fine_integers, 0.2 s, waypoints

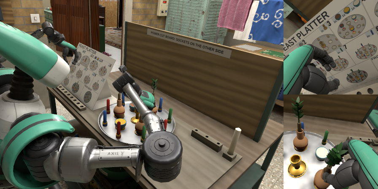R 527 -88 145, 18 33 -93, 91 -42 3, 20, tips 15 29 125, 24 64 125, 7 65 125, -10 41 62, -21 40 56. L 449 459 210, -1 1 -100, -99 -12 1, 25, tips 15 -27 124, 23 -67 126, 7 -67 125, -10 -40 66, -22 -39 60. Base. Camera -29 -672 620, 61 65 -45, 75 -65 7
52743,-8820,14466,-24503,-15810,-4941,2049,1471,2885,12454,2366,6355,12520,655,6513,12548,-956,4070,6217,-2147,3999,5613,44927,45932,21001,23479,-20829,-174,2521,1519,-2673,12442,2337,-6717,12561,652,-6673,12549,-1024,-4026,6561,-2175,-3877,5956,0,0,0

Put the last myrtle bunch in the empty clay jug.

52137,-10280,14466,-24501,-15811,-4940,2501,1475,2634,12400,2366,6663,12523,654,6756,12506,-957,4071,6450,-2151,3924,5948,44894,45919,21040,23479,-20828,-175,2666,1535,-2681,12443,2469,-6821,12557,655,-6666,12552,-1028,-4033,6566,-2128,-3926,5919,3,26,-1
